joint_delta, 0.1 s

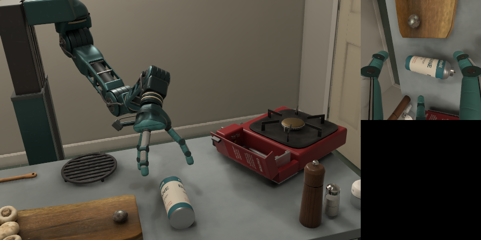R joints 65 58 70 -41 -78 -130, 266 -642 996, 0 -43 -90, 50 78 -38, 148, tips 0 -84 153, 73 42 153, -73 42 153. Torso joints 565. Camera 163 -1540 1547, 17 89 -43, 97 -22 -7

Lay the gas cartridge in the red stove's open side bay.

R500504500501498498500t500500500 T476
